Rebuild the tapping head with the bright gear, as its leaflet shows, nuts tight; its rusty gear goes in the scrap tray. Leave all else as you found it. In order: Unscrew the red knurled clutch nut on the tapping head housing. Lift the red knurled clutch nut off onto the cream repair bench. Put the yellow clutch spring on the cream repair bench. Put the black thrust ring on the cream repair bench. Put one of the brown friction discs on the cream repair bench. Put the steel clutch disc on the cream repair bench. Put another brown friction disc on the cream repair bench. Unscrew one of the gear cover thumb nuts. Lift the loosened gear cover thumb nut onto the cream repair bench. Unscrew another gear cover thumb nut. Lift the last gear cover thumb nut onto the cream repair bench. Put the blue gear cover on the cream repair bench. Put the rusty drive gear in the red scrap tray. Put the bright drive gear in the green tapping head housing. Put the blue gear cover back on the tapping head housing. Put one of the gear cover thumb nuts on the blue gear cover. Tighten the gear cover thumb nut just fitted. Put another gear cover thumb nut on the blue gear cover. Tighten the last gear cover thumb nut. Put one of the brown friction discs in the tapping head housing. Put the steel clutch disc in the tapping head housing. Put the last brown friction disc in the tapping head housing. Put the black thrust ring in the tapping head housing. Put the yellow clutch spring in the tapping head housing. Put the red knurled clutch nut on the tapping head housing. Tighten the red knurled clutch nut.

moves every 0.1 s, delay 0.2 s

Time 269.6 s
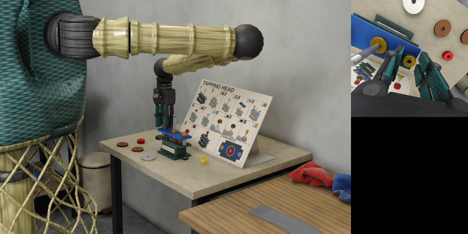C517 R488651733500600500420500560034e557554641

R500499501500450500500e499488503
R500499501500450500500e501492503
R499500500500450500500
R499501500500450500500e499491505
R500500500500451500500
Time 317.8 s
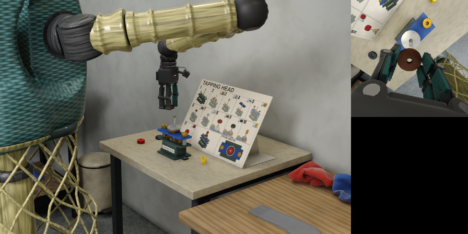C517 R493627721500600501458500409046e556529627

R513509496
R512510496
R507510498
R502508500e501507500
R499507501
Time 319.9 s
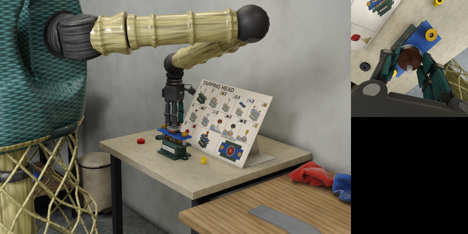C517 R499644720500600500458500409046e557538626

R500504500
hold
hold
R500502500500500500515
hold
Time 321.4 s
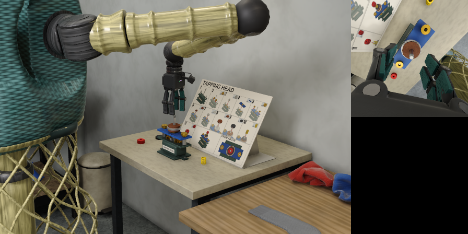C517 R498631722500600501442501418061e557533624

R488530538500514500500e497516549
R488534536500514500500e495521548
R488534536501514500500e493520546
R487534537501514500500e492521543
R487533537501513500500e489524543
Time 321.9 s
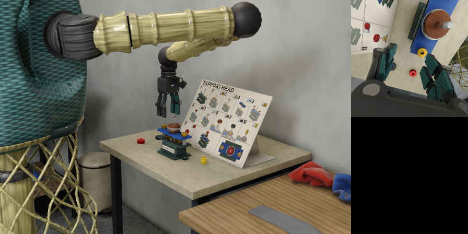C517 R491643742500600499423499437061e555537648

R488534536501513500500e488527540
R489533536501514499500
R488533535501514499500e486525536
R490528530501511500500e487523529
R493520522501508500500e490517520
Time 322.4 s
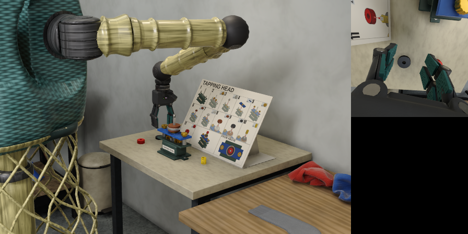C517 R485661762500600500409500459061e549550672

R496511512501505500500e494510511
Re498505503
R499501500
hold
R500500500
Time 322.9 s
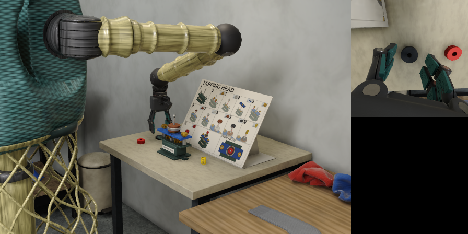C517 R482668770500600500405500470061e544558682

R500502500
R500507500
R500512500
R500514501
R500513501e498510502
R500510500
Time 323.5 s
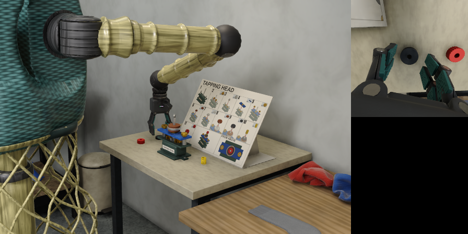C517 R482671770500600500405500469061e544559682

R500506499
hold
hold
hold
R500499500500500500460
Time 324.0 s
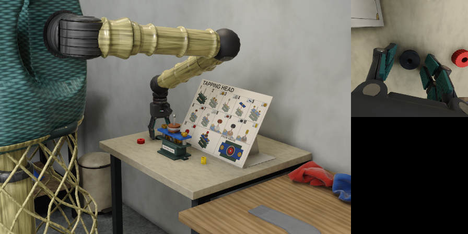C517 R482676770500600500405500469061e543562683

R500500500500500500460
R499500500500500500460
R499500500500500500460
R500500500500500500490
R500500500500500500490
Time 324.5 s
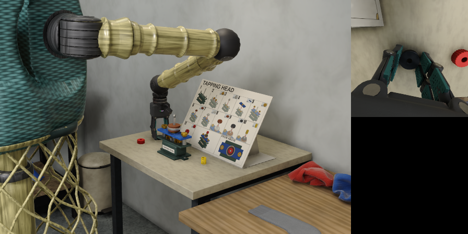C517 R482676770500600500405500469039e543562683

R500496499500500500490
R500489498
R502480492e506488490
R505472481e510483481
R508467473e514480471
R510465469e514476468
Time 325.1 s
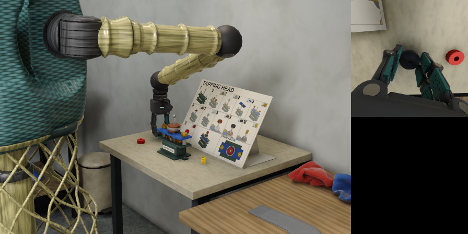C517 R483670768500600500405500469039e545559681

R510466467e514478465
R510467467e512479463
R510467466e510479463
R510468465e509479461
R510467466e508479459
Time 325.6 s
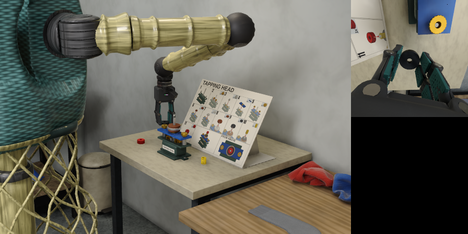C517 R488651750500600501405500469039e552547662

R510467466e506482458
R510468467e504483459
R510469468e502483460
R508474473e501487465
R505482481
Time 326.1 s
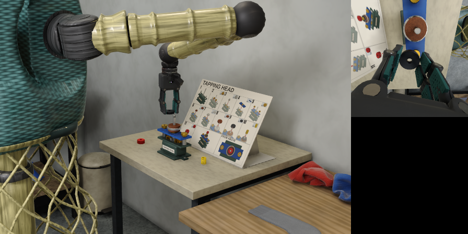C517 R494633731500600501405500469039e556536639

R504489490
hold
hold
hold
hold
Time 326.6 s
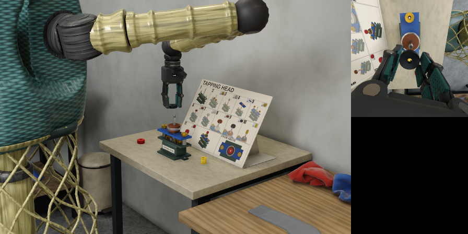C517 R496627724500600500405500469039e557532627

R502503495
R504506490
R505509489
R504510491
R502510496
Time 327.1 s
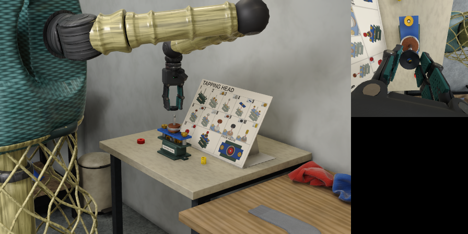C517 R498629721500600500405500469039e557532624

R500508499e500507501
R500506501e500507502
R500505501
R500503500
hold
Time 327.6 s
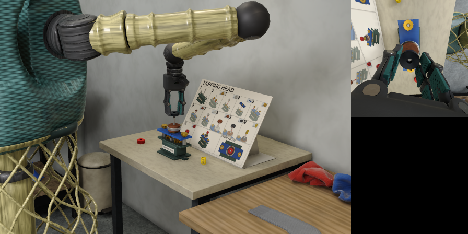C517 R499634720500600500405500469039e557536622

hold
R498501500501500496500
R497503499502500494500
R498506500501500496500
R499510500
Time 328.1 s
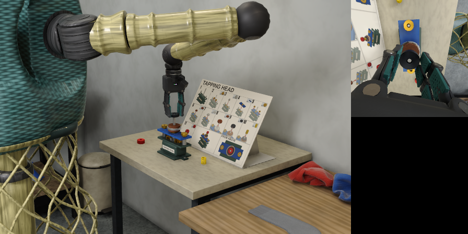C517 R498635720502600501405502469039e557536623

R500516500499500503500
R501518500498500506500e501512499
R501513500e501511498
R500507500
R500505500
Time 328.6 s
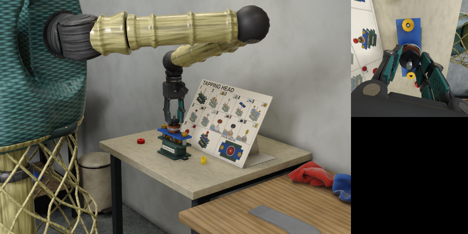C517 R499642720500600500405500469039e557539625

R500504500500500500500
hold
R500502500
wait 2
R500502500500500500514
hold
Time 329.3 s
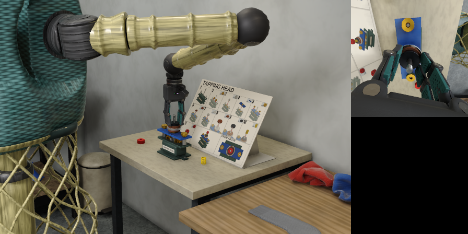C517 R499644720500600500405500469039e557541625

hold
hold
R499495501500504500500
R499487501500512500500
R500476500500523500500e499492493
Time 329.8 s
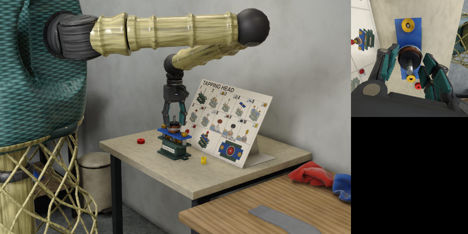C517 R499644720500600500405500470053e557541625

R500466500500533500500e499490489
R504466495500539500489e499487482
R512474488500542500500e498490474
R519491483500542500500e498501468
R523511480500542500500e498510469
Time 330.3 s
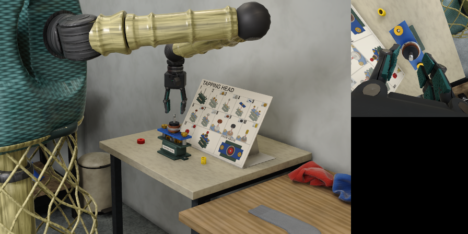C517 R500630718500600500403500526042e557536620

R525524479500542500500e498515469
R525527479500542500500e497516470
R524528478499542500500e496517473
R524527478500541500500e495516471
R524527479500541500500e495514472
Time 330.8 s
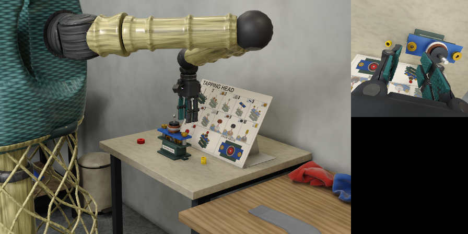C517 R514638707500600500452500588042e556541603

R524527480500542499500e495513476
R519531483500535499500e496514484
R514537487500524500500e497516491
R509534492500513500500e499514499
R505526496
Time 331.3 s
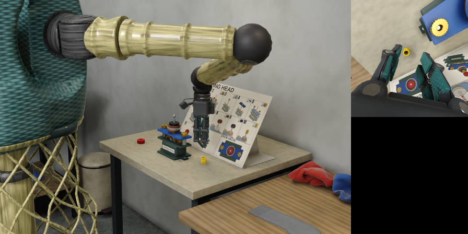C517 R526655696500600500523500597042e553549589

R501516499
R499506500500500499500
hold
hold
hold
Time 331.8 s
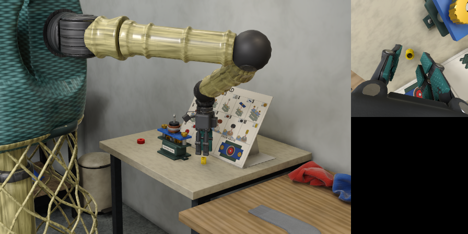C517 R528665694500600500530500595042e553554590

hold
hold
R499499501
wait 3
R500506500
R500512501
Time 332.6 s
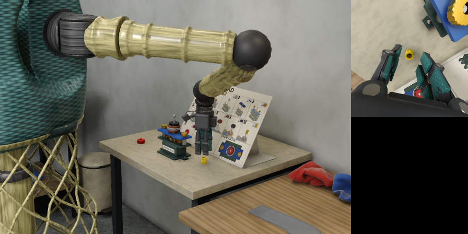C517 R527665695500600500530500595042e553554590

R500517501
R501518500
R500515499
R499509500
R499504500
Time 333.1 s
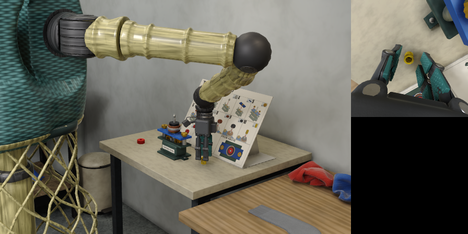C517 R528672695500600500530500595042e554556593

hold
hold
R500499500500500500460
R500499501500500500460
R500500501500500500462
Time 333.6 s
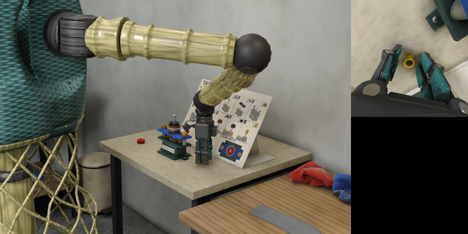C517 R528674695500600500530500595042e554557594

hold
R499498500
R499492500
R499482501
R497468503e498491492
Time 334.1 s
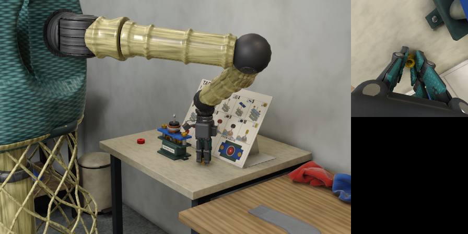C517 R528674695500600500530500595016e554556594

R493458506e498489492
R488455510e500487500
R484455516
R479459521
R475462525
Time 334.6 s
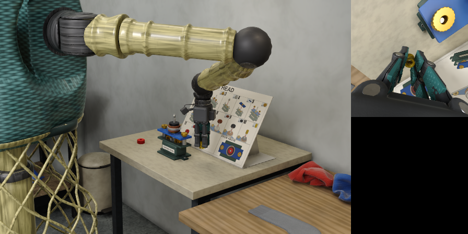C517 R526659696500600500530500595016e553551591

R473466526e506488529
R473467527e505490532
R473468526
R474469525
R480477519
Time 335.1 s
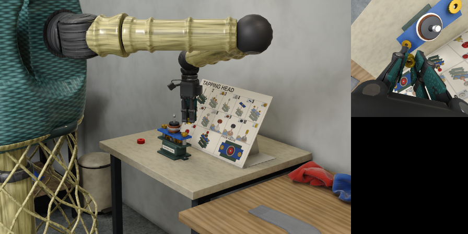C517 R512636710501600500530500595016e556543604

R487485513
R494493506
hold
R500500500
hold
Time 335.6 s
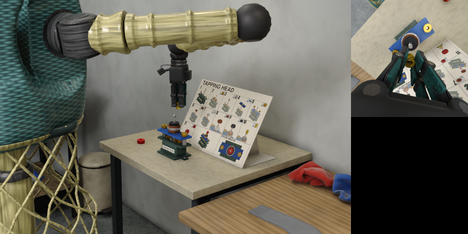C517 R503625719500600499530500595016e557537616

R498500500
R494503501e501504503
R490507502e501507508
R490510502
R491511502
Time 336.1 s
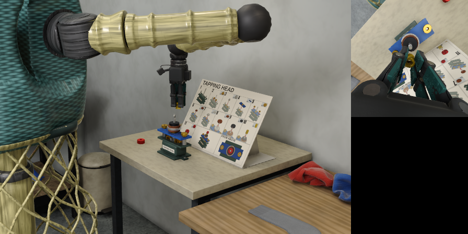C517 R502625719500600500530500595016e557537617

R494509501
R498508500
R500507500
R500506500
hold
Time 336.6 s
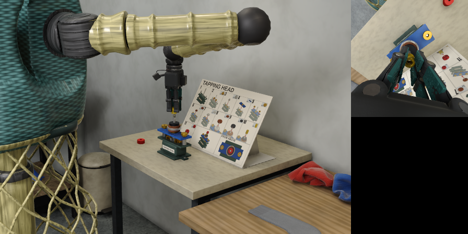C517 R498631720500600500530500595016e557540621

hold
R499500500
hold
hold
hold
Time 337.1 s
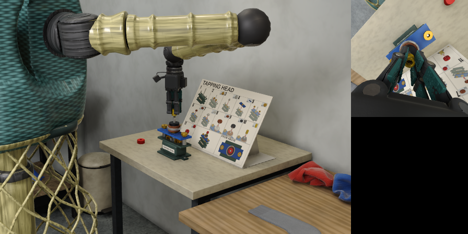C517 R498632720500600500530500595016e557541621

R500506500
R500512500
R499513501e501509501
R499511501
R500508500
R500505500
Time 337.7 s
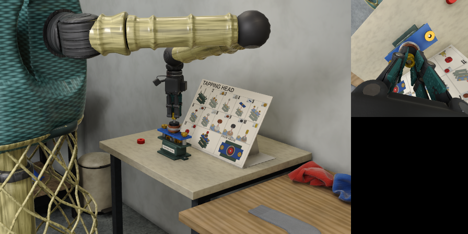C517 R498636720500600500530500595016e558543622

R499504500
R499504500
hold
hold
R500501500500500500514
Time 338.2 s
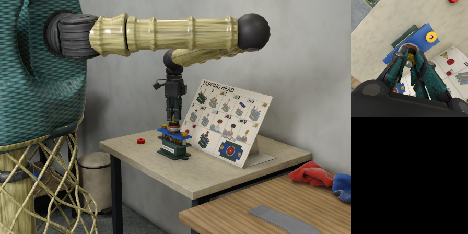C517 R498640720500600500530500595016e558545622

hold
hold
hold
R499498500500498500500
R499490500500489500500
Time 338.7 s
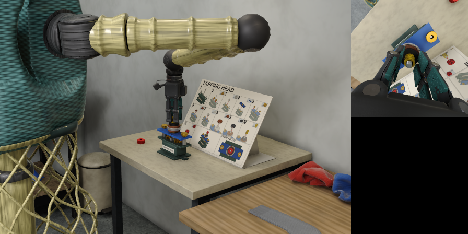C517 R498640720500600500530500595031e558545622

R499481501500479500523e500488497
R493470506500467500500e499484505
R486467513500459500500e498482517
R476488523500456500500e498491536
R469513531500454500500e497502553
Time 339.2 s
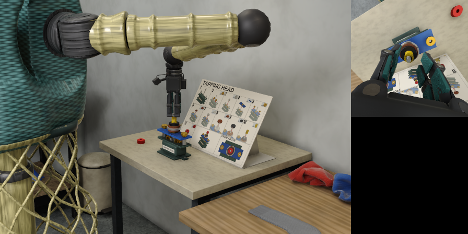C517 R497632721500600500499500600054e558540623

R466527533499454500500e496509559
R466530532500455500500e492513559
R466530530500455500500e490513556
R467530530501455500500e487513554
R467531530501455500500e484515553
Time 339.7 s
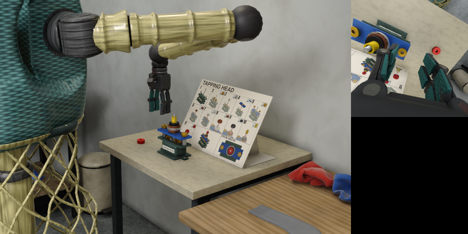C517 R481637736500600499423500564054e555541650

R469532530500455500500
R474537525500455500500
R480540519501456500500
R489534510501463500500e490519520
R496524503501473501500e496519506
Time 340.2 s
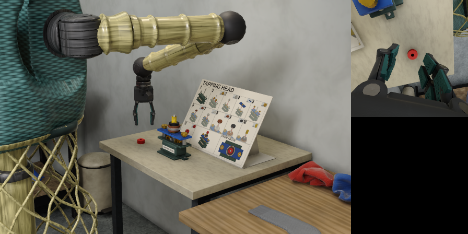C517 R464656752500600499402500482054e546547679

R500513500501486501500
R500504500500496500500
hold
hold
R500505500501481500500
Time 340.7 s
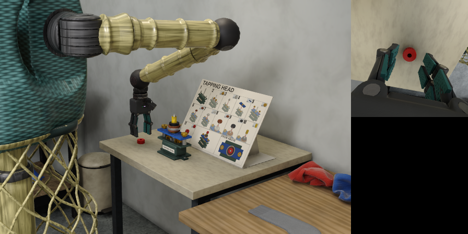C517 R461667754500600500418500443054e543553686

R501512500500464500500e497495507
R500516500500474500500e497505505
R499517501
R500514500500499500500
R500509499
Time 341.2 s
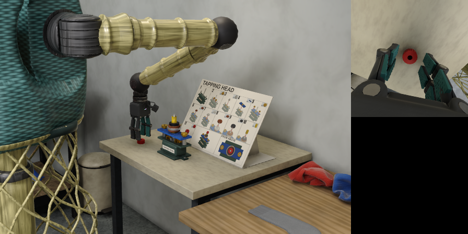C517 R461671755500600500441500419054e541553688

R500503500
hold
hold
R500500500500500500460
R500500500500500500460
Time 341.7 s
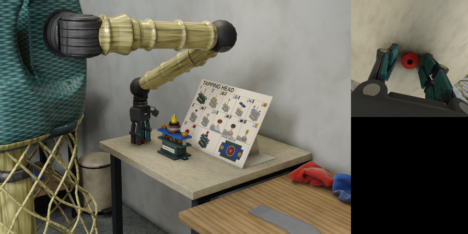C517 R462676755500600500442500418054e541555689

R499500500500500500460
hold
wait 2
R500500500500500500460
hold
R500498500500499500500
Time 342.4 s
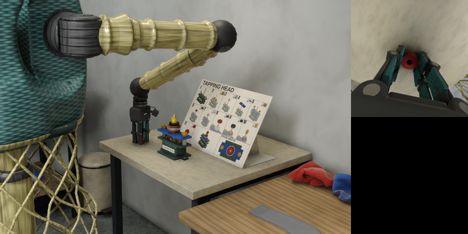C517 R461676755500600500442500418030e541555689

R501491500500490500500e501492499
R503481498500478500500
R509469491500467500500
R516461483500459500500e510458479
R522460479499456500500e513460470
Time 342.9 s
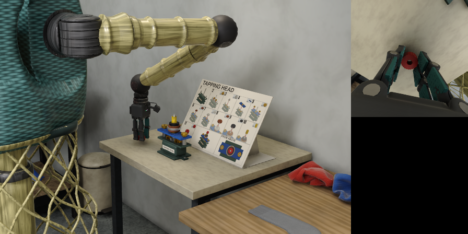C517 R463670754500600501463500407030e541551688

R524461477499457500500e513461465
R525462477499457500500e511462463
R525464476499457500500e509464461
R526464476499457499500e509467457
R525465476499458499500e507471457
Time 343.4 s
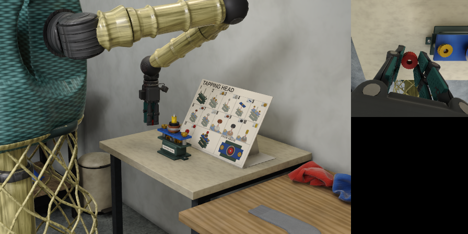C517 R474650743499600501536501407030e547528672

R525466476499459500500e506473454
R525466476499459500500e504477453
R525466477499459500500e503481451
R524466477499459500500e502484450
R522469479499461500500e500488455
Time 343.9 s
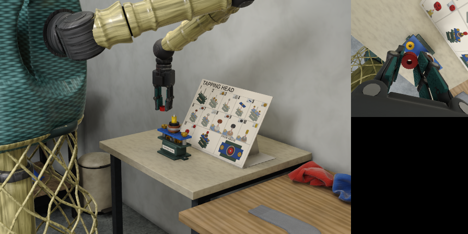C517 R489629729500600501595500468030e551513647

R517476484499467499500e500493466
R512484490499476499500
R505493496499487500500
hold
hold
